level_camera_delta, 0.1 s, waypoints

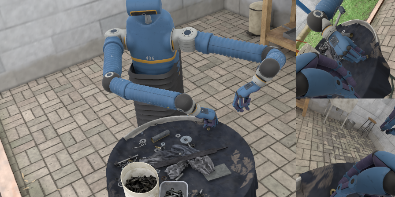R 162 1162 1359, 8 98 20, 99 -6 -8, 6, tips 16 25 144, 15 58 142, 6 36 85, -9 31 71. L 334 1042 1322, 0 100 0, 99 0 14, 15, tips 15 -27 144, 24 -56 142, 6 -57 142, -9 -31 71. Camera 1191, -7 57 82, 99 13 0

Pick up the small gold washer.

R501514501500500500501t499500500i500500500m500500500r500500500 L499500500500501500499t500500500i500500500m500500500r500500500
